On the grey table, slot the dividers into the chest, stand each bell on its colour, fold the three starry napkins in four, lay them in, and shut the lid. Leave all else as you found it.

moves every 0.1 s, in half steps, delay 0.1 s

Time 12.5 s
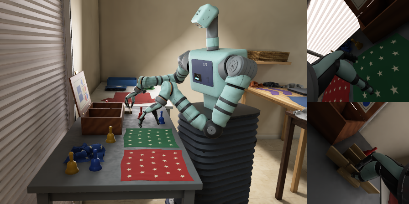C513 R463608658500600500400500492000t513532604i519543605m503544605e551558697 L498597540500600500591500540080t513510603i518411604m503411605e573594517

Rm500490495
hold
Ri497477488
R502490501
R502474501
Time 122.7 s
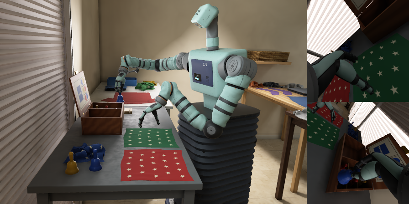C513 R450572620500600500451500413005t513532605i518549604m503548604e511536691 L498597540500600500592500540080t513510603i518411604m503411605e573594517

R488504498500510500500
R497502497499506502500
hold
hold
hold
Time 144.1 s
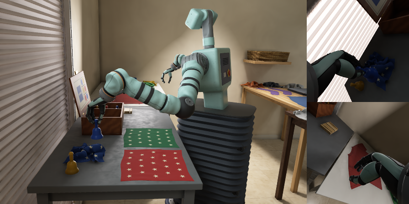C513 R529571718500600500401500516024t513521605i518557605m504557606e624535728 L445575487500600500596500471004t513468605i519451604m504450604e532559486

L486478577502518501500e473498506
L485486575502524501500
L486490573502528501500
L485494577502526501500
L483496583500524500500
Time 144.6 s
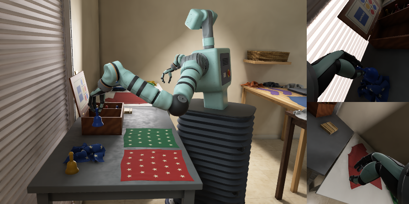C513 R529571718500600500401500516024t513521605i518557605m504557606e624535728 L440571508500600500587500451004t512468605i519451604m504450604e524558488

L482496586500522500500e457502522
L481496588502522501500
L482496586502522501500
L483496583502520501500
L483496583502520501500
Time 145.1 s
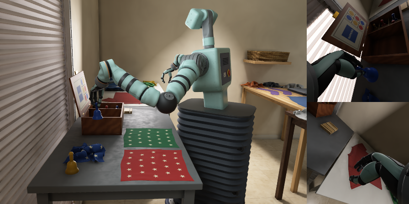C513 R529571718500600500401500516024t513521605i518557605m504557606e624535728 L435571532501600500575500434004t512468605i519451604m504450604e512557494

L480496586501522503500e448504538
L480496586501522503500e448506545
L482496585502520501500e450502547
L482496585502520501500e451500550
L482496586502522501500e449502555
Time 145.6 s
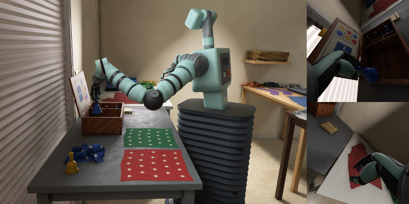C513 R529571718500600500401500516024t513521605i518557605m504557606e624535728 L430571554500600500562500421004t512468605i519451604m504450604e501557503

L482496586502522501500e451502562
L482496586502522501500e455500565
L482496585501522503500e458498569
L483496581499520502500e460498569
L483496574500520500500e464494568
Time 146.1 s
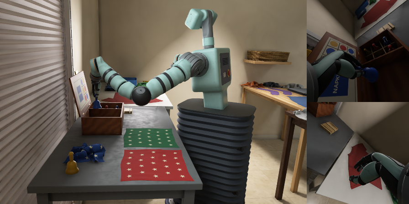C513 R529571718500600500401500516024t513521605i518557605m504557606e625535728 L423571580500600500542500409004t512468605i519451604m504450604e485556524

L484496566502522501500e469492566
L481500561501518503500
L478506556501514503500
L481504542501510503500
L488502526500506500500
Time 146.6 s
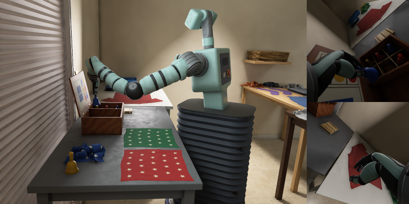C513 R529571718500600500401500516024t513521605i518557605m504557606e625535728 L417572598500600501526501403004t512468605i519451604m504450604e478553540

L495500511500504500500
hold
hold
hold
hold
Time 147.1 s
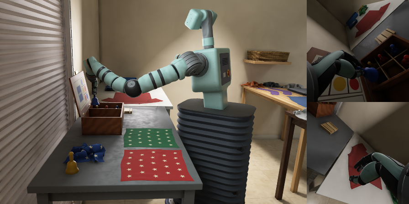C513 R529571718500600500401500516024t513521605i518557605m504557606e625535728 L416573601500600500523500403004t512468605i519451604m504450604e478553542

hold
hold
L503504499
L504516499
L504528499
L504536499
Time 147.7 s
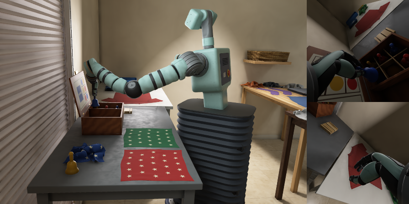C513 R529571718500600500401500516024t513521605i518557605m504557606e625535728 L416577601500600500523500403004t512468605i519451604m504450604e479555542

L504540499
L503542499
L503542499
L503540499
L501528498
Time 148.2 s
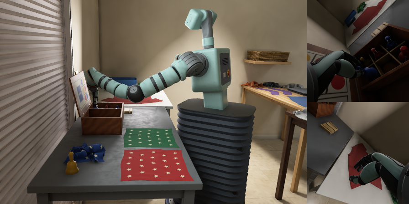C513 R529571718500600500401500516024t513521605i518557605m504557606e625535728 L417588601500600501523500403004t512468605i519451604m504450604e481559543

L503516499
L503506499
hold
L503496499
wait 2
L501500498
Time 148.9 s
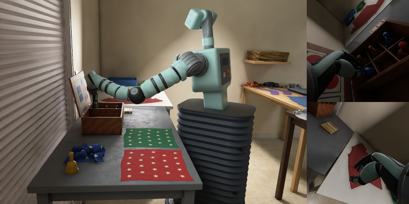C513 R529571718500600500401500516024t513521605i518557605m504557606e625535728 L417592601500600500523500403004t512468605i519451604m504450604e482561543

L503504499
L503506499
L503508499
L503508499
L503506499
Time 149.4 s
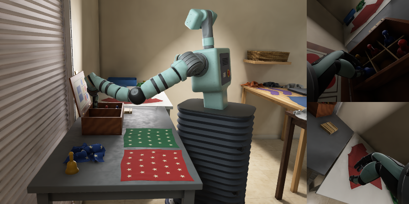C513 R529571718500600500401500516024t513521605i518557605m504557606e625535728 L417595601500600500523500403004t512468605i519451604m504450604e483562543

L501506498
L501506498
L503506499
L503508499
L503506499
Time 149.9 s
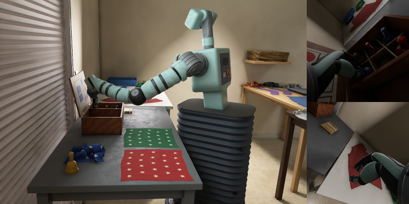C513 R529571718500600500401500516024t513521605i518557605m504557606e625535728 L417597601500600501523500403004t512468605i519451604m504450604e483563544

L503504499
L503502499
L503502499
hold
L501500498
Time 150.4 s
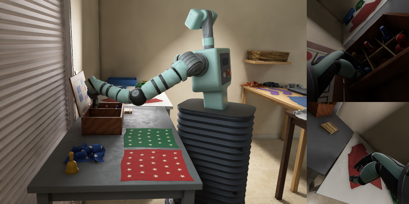C513 R529571718500600500401500516024t513521605i518557605m504557606e625535728 L417599601500600501523501403004t512468605i519451604m504450603e484563544

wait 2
Lt499497499i500503499m500503499
L500498500t500499500i500500501m500501500
Lt500501500i500499500m500499500
Lt500501500i500498500m500498500
L503498499t500501500i500497500m500497500
Lt500502500i500497500m500497500
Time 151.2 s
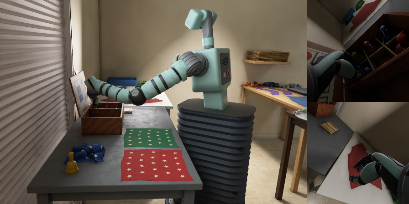C513 R529571718500600500401500516024t513521605i518557605m504557606e625535728 L416599601500600500523500403009t512470605i519449605m504449604e483563544

Lt500509499i500493500m500492501
Li499494500
Li499497500m500496501
Lm500500501
L501494496t500505501i499500501
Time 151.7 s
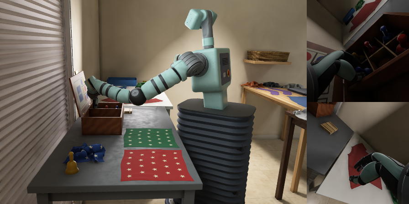C513 R529571718500600500401500516024t513521605i518557605m504557606e625535728 L417599602500600500523500403020t513475604i518442605m504441605e483563544

L502480494t500506501
L504462493t500506501
L516444490500500500500
L530432484t500502500
L537434468t500499500e507496458
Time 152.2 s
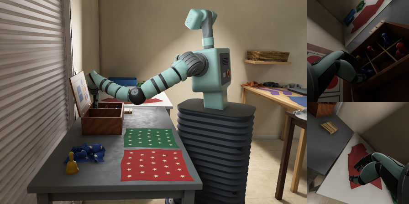C513 R529571718500600500401500516024t513521605i518557605m504557606e625535728 L420588599500600500524500403026t513481605i517442606m504442605e483561539

L538446453500498500500t500498500
L529468446501486498500
L518486441501474498500
L512496428501470498500
L512496416500470500500
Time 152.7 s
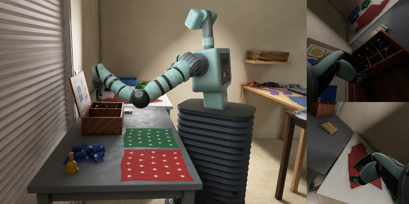C513 R529571718500600500401500516024t513521605i518557605m504557606e625535728 L426580586500600500537500407024t513479605i517442606m504442605e487562526

L513496410500470500500e540504439
L515496410500470500500e542504444
L515496410498470499500e542498446
L513496410498470499500e543496448
L515496412500470500500e544496453
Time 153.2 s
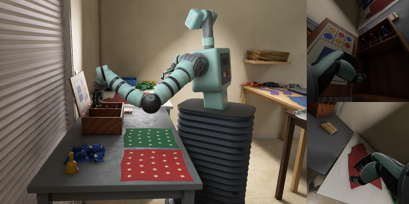C513 R529571718500600500401500516024t513521605i518557605m504557606e625535728 L429580561500600500562500422024t513479605i517442606m504442605e499563509

L515496412500470500500e543496457
L513496412498470499500e541494462
L511496411498472499500e539494468
L507498410498472499500e536496473
L504500411498470499500e532498477
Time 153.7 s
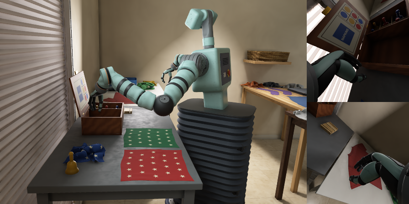C513 R529571718500600500401500516024t513521605i518557605m504557606e625535728 L432580537500600500582500442024t513479605i517442606m504442605e512562497

L502500413500472500500e529496482
L500500412500474500500e523496486
L498502411498474499500e518496489
L496502413498474499500e511498491
L493500414498474499500
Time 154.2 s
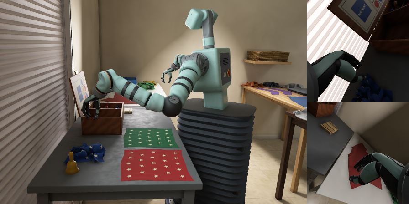C513 R529571718500600500401500516024t513521605i518557605m504557606e624535728 L432581509500600501595500468024t513479605i517442606m504442605e521561491

L492502412498474499500
L492502412497476501500
L494502412499476502500
L494502412500474500500
L492504412498474499500
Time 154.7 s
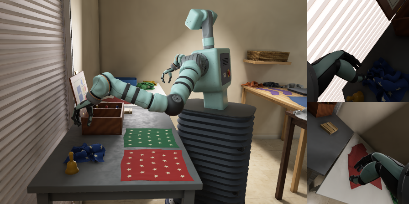C513 R529571718500600500401500516024t513521605i518557605m504557606e624535728 L429582487500600501599500489024t513479605i517442606m504442605e522559489

L491502414497474501500
L493502416497474501500
L494504425497478501500
L494510437498480499500
L495526448498488499500
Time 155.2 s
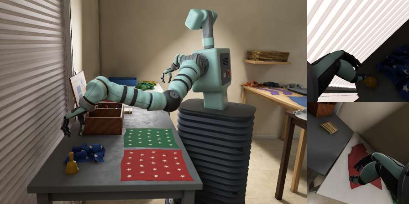C513 R529571718500600500401500516024t513521605i518557605m504557606e624535728 L427584464500600501599500513024t513479605i517442606m504442605e518554489

L497538457
L499534470
L501524484
L502510494
L503500499
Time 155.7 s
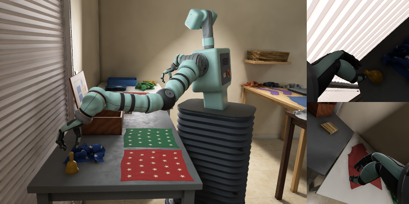C513 R529571718500600500401500516024t513521605i518557605m504557606e624535728 L426593455501600500599499516024t513479605i517442606m504442605e514553491

hold
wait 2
L501502503t500501500i500499500m500499500
L501508503
L502516501
L502520501
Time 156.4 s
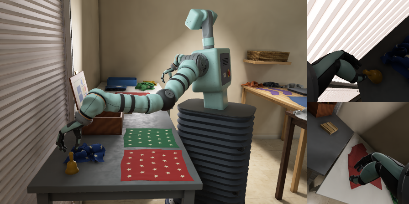C513 R529571718500600500401500516024t513521605i518557605m504557606e624535728 L426594455501600500599499516025t513480605i517442606m504442605e513554491

L501520503499498502500
L503518503
L504514501
L502508501
hold
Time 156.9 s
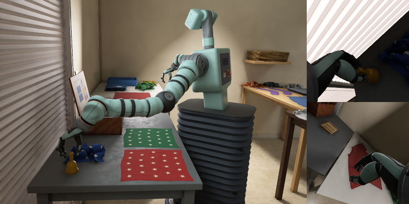C513 R529571718500600500401500516024t513521605i518557605m504557606e624535728 L426600456500600500599500517026t513480605i518441606m504441605e513557493

hold
hold
Lt500494500i501503500m499504500
Lt500493500i501507499m500506498
Lt500493500m500507498
Lt501493499i500507498m500506497
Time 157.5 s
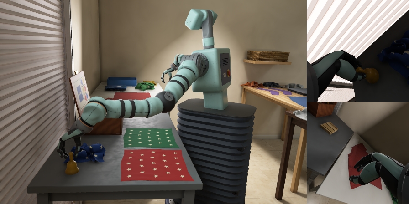C513 R529571718500600500401500516024t513521605i518557605m504557606e624535728 L426601456500600500599500517014t513474605i518447605m503447604e513557493

Lt501492499i500506498m500505498
Lt501492499i499506499m500505499
Lt501492499i499505499m500504499
Lt501491498i499505498m500504499
Lt500489497i499506498m501505499
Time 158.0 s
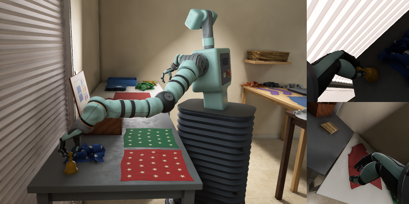C513 R529571718500600500401500516024t513521605i518557605m504557606e624535728 L426601456500600500599500517006t513470605i518451604m503451603e513557493

Lt500488497
Lt499488496
Lm500505498
L502494501
L502480501
L504462501502502501500
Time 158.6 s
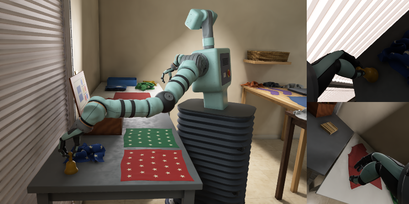C513 R529571718500600500401500516024t513521605i518557605m504557606e624535728 L426600456500600500599500517005t513469605i518451605m503452604e513557493

L505444512502504501500
L508434528500506500500e514496490
L513438546500512500500
L516446564500516500500
L519448575502518501500
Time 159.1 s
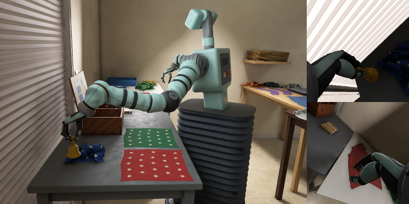C513 R529571718500600500401500516024t513521605i518557605m504557606e624535728 L428584465500600499600501508005t513469605i518451605m503452604e519556489

L518450577502518501500
L516454576503516499500
L515458580503514499500
L512466583502514501500
L509474586502516501500
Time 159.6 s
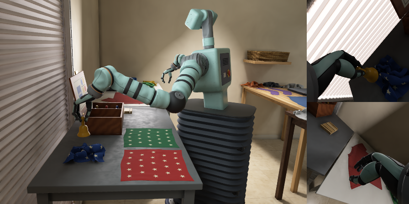C513 R529571718500600500401500516024t513521605i518557605m504557606e624535728 L432573487499600500600501494005t513469605i518451605m503452604e524555486

L506482588503518499500e492502506
L504490589501520498500
L503494591502520501500
L503496591502516501500
L501496590502514501500
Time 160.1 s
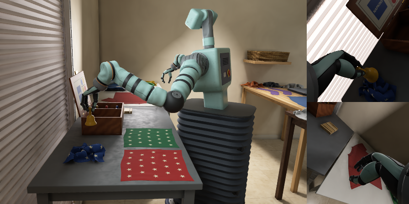C513 R529571718500600500401500516024t513521605i518557605m504557606e624535728 L433571509500600500598500478005t513469605i518451605m503452604e522555488

L502496589502514501500e472502514
L502496589502514501500e470502516
L502496589502514501500e467498517
L502496589502514501500e464498520
L501496590502514501500e459498525
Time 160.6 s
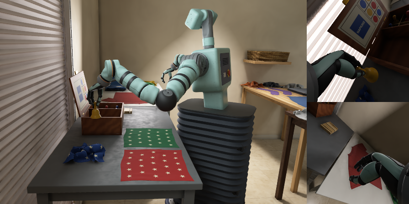C513 R529571718500600500401500516024t513521605i518557605m504557606e624535728 L433571534499600500594501466005t513469605i518451605m503451604e515555491

L502496589500514500500e458498527
L502496587500514500500e457500531
L502496587502514501500e458502535
L502496589503512499500e457504539
L502496589502512501500e455504545
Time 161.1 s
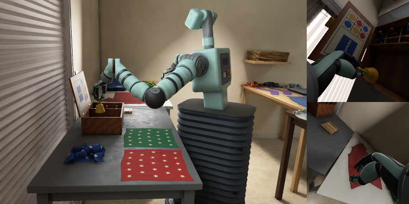C513 R529571718500600500401500516024t513521605i518557605m504557606e624535728 L433571562500600500588500453005t513469605i518451605m503451604e501554501

L501496590502514501500e455508551
L501496590502514501500e458510556
L502496587502514501500e461510559
L502496580502514501500e465510558
L502496576502516501500e470510558
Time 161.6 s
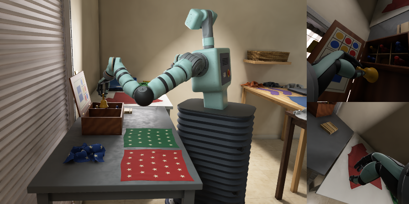C513 R529571718500600500401500516024t513521605i518557605m504557606e625535728 L433571586500600500581500442005t513469605i518451605m503451604e490556516

L501500571502514501500
L501504565500508500500
L500506546500506500500
L500504527502506501500
L500500513
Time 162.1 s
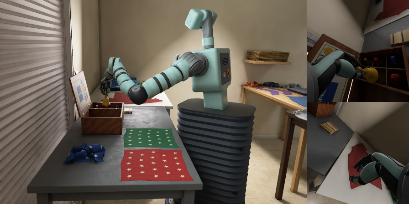C513 R529571718500600500401500516024t513521605i518557605m504557606e625535728 L433572601500600500576500435005t513469605i518451605m503451604e485557526

L501498503
hold
hold
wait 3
L501498496
hold
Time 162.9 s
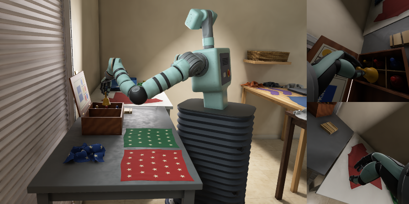C513 R529571718500600500401500516024t513521605i518557605m504557606e625535728 L433573602500600501576501435005t513469605i518451605m503451604e485558528

hold
hold
L501504498
L501514498
L501526498
L500534500
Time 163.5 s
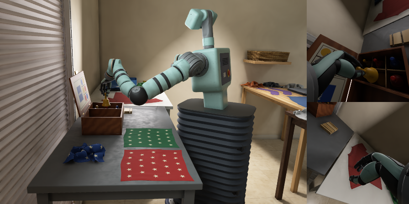C513 R529571718500600500401500516024t513521605i518557605m504557606e625535728 L433576602500600501576500435005t513469605i518451605m503451604e486560528

L500540500
L501540498
L503540499
L503542499
L501540498e517524507
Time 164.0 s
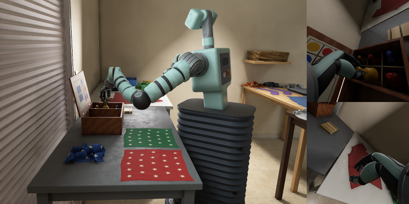C513 R529571718500600500401500516024t513521605i518557605m504557606e625535728 L432588602500600501576500435005t513469605i518451605m503451604e490566528

L503536499
L503526499
L503518499
L501508498
hold
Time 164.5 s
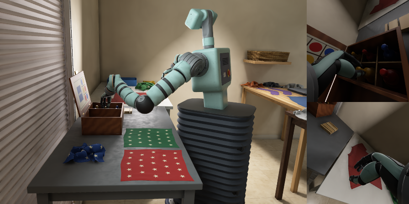C513 R529571718500600500401500516024t513521605i518557605m504557606e625535728 L432596602500600501576500435005t513469605i518451605m503451604e493569528

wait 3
L503496499
L503498499
L503502499
L503504499
L501506498
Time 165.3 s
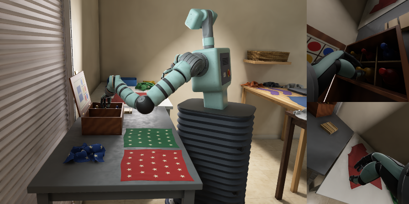C513 R529571718500600500401500516024t513521605i518557605m504557606e625535728 L433597602500600501576501435005t513469605i518451605m503451604e493570528

L500504500
L502502501
L503502499
hold
hold
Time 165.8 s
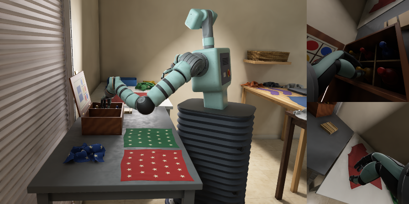C513 R529571718500600500401500516024t513521605i518557605m504557606e625535728 L432599602500600501576501435005t513469605i518451605m503452604e493570529

Lt499496498i500505498m500504498
L500498500t500499500i500502500m500501500
Lt501500500i500499500m500499500
Lt501500500i500498500m500498500
Lt500501500i500497500m500497500
Lt500502499i500497500m500497500
Lt499507499i500494500m500494500
Lt500509499i500492500m500492501
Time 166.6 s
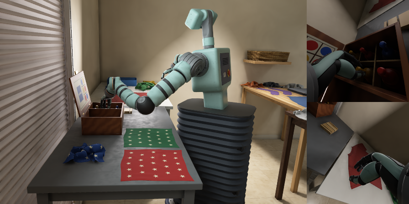C513 R529571718500600500401500516024t513521605i518557605m504557606e625535728 L432599602500600501576501435010t513472605i518448605m503449604e493570529

Lt500507500i500495501m500494502
Lm500498501
L501494498
L501484498m501500500
L503470499
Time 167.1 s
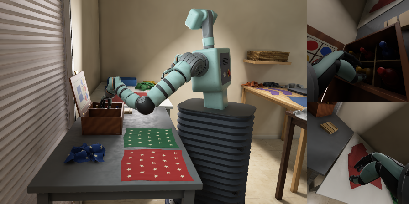C513 R529571718500600500401500516024t513521605i518557605m504557606e625535728 L432598602500600501576501435025t513480605i518441606m503442605e493570529

L506454502
L511444504
L526444510
L536446518
L538454518m499500500
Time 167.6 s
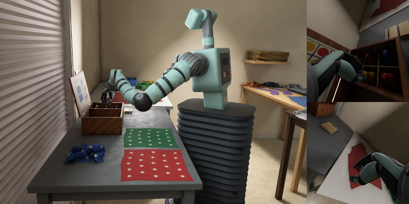C513 R529571718500600500401500516024t513521605i518557605m504557606e625535728 L436585604500600501576501435026t513480605i518441606m504442605e489565528

L533460516
L524470512
L515482507
L508488502
hold
